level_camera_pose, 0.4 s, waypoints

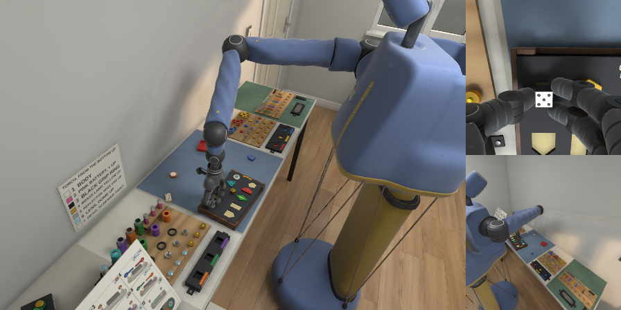R -12 1013 908, 0 100 0, 55 0 84, 14, tips 0 -19 176, 15 18 178, -15 17 178. Base. Camera 1901, 5 63 77, 100 -7 0
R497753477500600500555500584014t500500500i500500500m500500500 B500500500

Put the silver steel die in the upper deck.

R497755477500600500555501583000t500504499i500497499m500497499
